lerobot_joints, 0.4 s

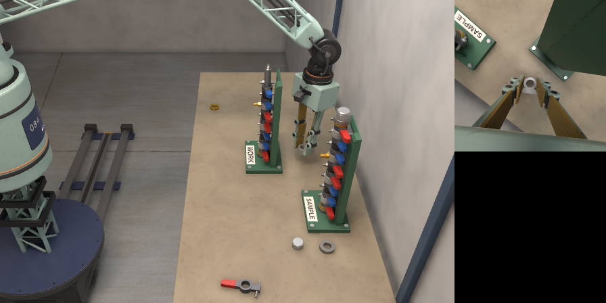R joints 0 69 63 -4 53 -31, 1010 -11 69, -7 -5 -100, -55 83 0, 35. Torso joints 159. Base. Camera 777 -1170 977, -1 78 -63, 100 1 -1
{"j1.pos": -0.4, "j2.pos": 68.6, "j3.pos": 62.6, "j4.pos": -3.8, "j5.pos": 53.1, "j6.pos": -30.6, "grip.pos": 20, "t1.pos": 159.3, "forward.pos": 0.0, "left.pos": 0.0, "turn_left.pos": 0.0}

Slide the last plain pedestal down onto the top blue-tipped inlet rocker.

{"j1.pos": -0.4, "j2.pos": 61.5, "j3.pos": 62.6, "j4.pos": -3.3, "j5.pos": 60.2, "j6.pos": -28.8, "grip.pos": 17, "t1.pos": 159.4, "forward.pos": 0.0, "left.pos": -0.1, "turn_left.pos": 0.0}
